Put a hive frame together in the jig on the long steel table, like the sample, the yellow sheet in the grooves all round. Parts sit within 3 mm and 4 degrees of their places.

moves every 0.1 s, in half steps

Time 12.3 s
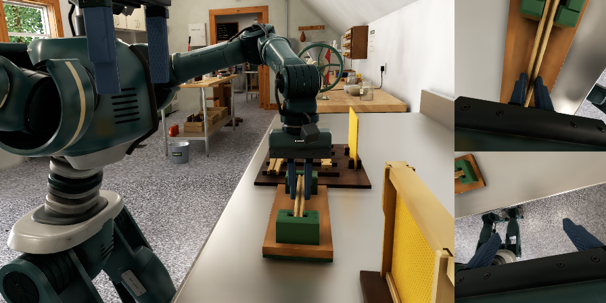C514 R477509353500600500479500402110e418489322 L531570422500600499402500521015e521496495

L500512500
L500512500
L500512500
L500510500
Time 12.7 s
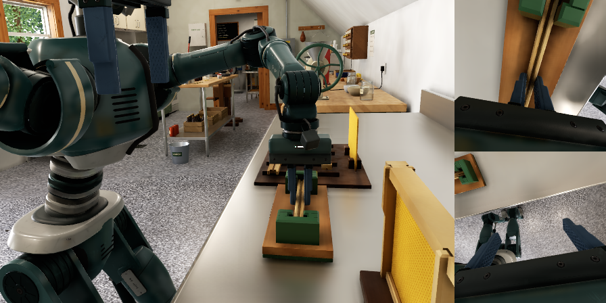C514 R477509353500600500479500402110e418489322 L531572422500600499402500521015e521497494

L500510500
L500512500
L500512500
L500510500
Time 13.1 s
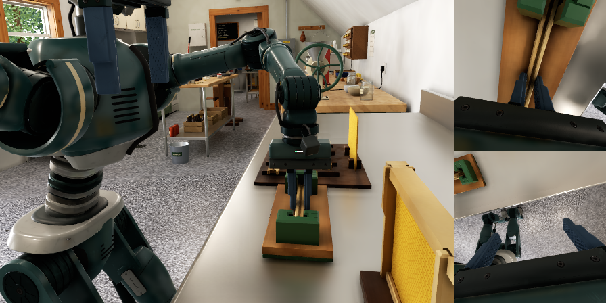C514 R477509353500600500479500402110e418489322 L531575422500600499402500521015e521499494

L500506500
hold
hold
L500502500500500500523
hold
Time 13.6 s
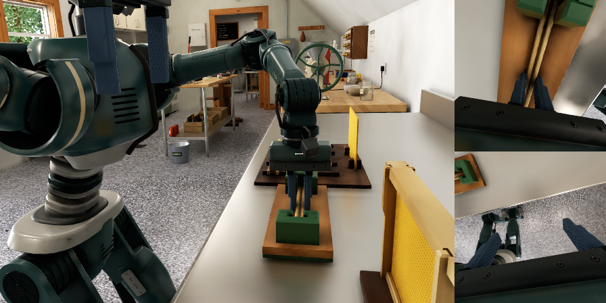C514 R477509353500600500479500402110e418489322 L531575422500600499402500521015e522499494

hold
hold
hold
hold
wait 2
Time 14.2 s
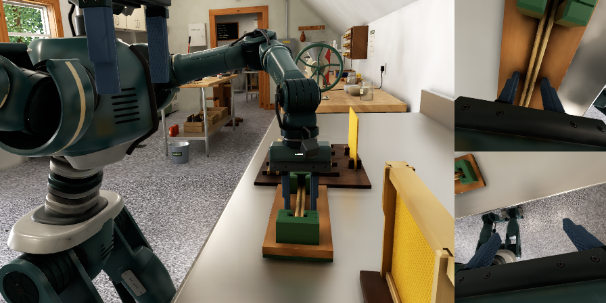C514 R477509353500600500479500402110e418489322 L531575422500600499402500521038e522499494

L500482500
L501464504500500500518
L503450522496500501500
L504448546492498502500
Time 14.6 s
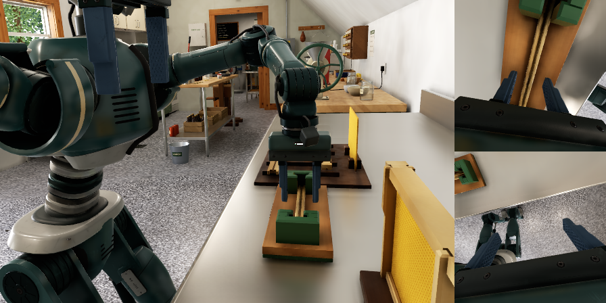C514 R477509353500600500479500402110e418489322 L532569424500600499402500521051e521496497

L505448571486498503500
L507452587484500503500e491476619
L508456594482500504500e484484622
L509460596482500504500
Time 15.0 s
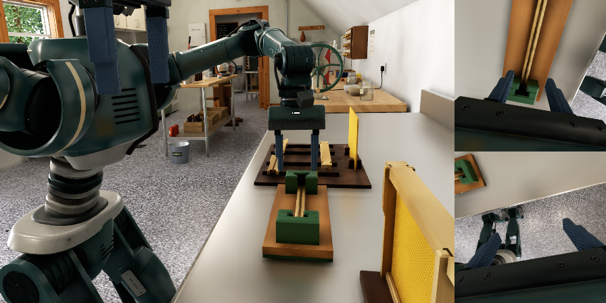C514 R477509353500600500479500402110e418489322 L533559441498599487402501520056e520491520

L507466599482500504500
L506474601482500504500
L506482601484500503500
L506488603484500503500
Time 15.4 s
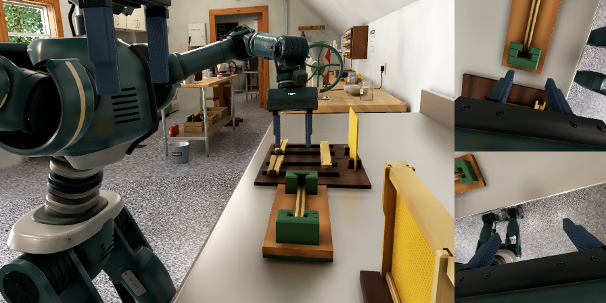C514 R477509353500600500479500402110e418489322 L534553462496597474402501520056e511495546

L506496603483500506500
L507502605483500506500e430534591
L507508605485500505500e427532579
L506512603484500503500e429534567
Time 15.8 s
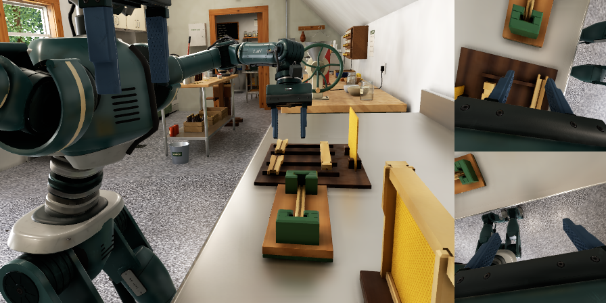C514 R477509353500600500479500402110e418489322 L536553483493592462402501520056e496502566

L504516603482500504500
L505516605482500504500
L506516603484502503500
L506518601485502505500
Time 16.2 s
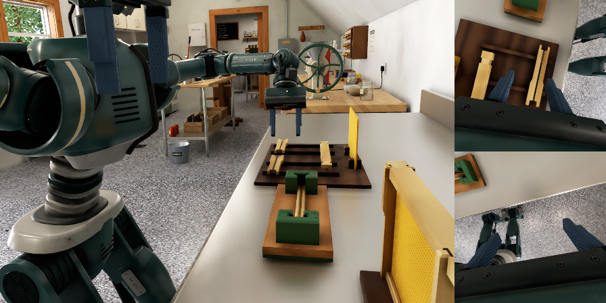C514 R477508353500600500479500402110e418489322 L537556505491586451402501520056e481509577

L506520601485500505500
L504520603482500504500
L504520603482500504500
L506522601484500503500
